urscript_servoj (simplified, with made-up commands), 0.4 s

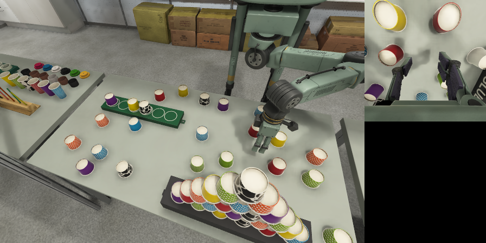R joints -68 103 79 115 -107 -94 41, 650 61 908, 1 0 -100, 100 0 1, 62. Torso joints 608. Base. Camera 1083 -69 1517, -57 -25 -78, -33 94 -7
servoj([-1.1832, 1.8018, 1.3707, 2.0100, -1.8610, -1.6442, 0.7094])
rq_move(124)
set_torso([0.608])
set_base([0.000, 0.000, 0.0000])

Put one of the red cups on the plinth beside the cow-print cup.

servoj([-1.1806, 1.8036, 1.3708, 2.0106, -1.8614, -1.6449, 0.7064])
set_base([0.026, 0.064, 0.0019])
